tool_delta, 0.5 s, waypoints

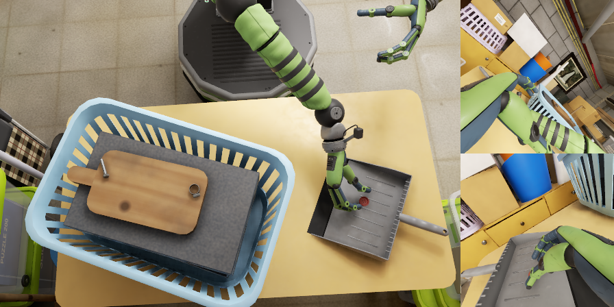R 301 1209 269, 66 58 -48, -59 0 -81, 41, tips 15 13 146, 23 69 144, 6 70 144. L 300 950 615, -96 13 -26, -25 11 96, 118, tips 15 27 141, 23 -110 144, 6 -110 144. Camera 1242, -5 95 31, 100 5 0

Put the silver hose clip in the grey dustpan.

R596534377500500500506t500497499i500502500m500502500 L500500500500500500500
